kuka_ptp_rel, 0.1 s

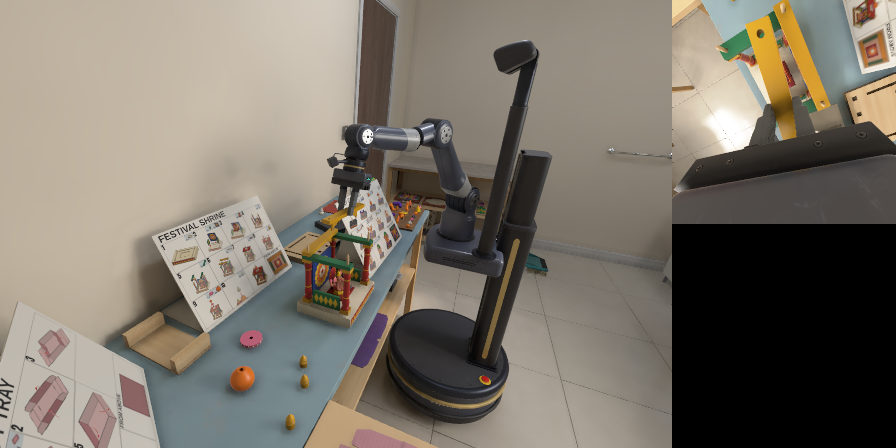R joints -59 46 38 5 82 -21, 370 555 298, 5 26 -96, 98 -18 0, 25. Torso joints 477. Base. Camera 32 1388 632, 37 -84 -39, -91 -42 3

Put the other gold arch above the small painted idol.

PTP_REL {A1 -1.66, A2 1.00, A3 -0.73, A4 0.32, A5 -0.13, A6 -0.84}
GRIP(0.0)
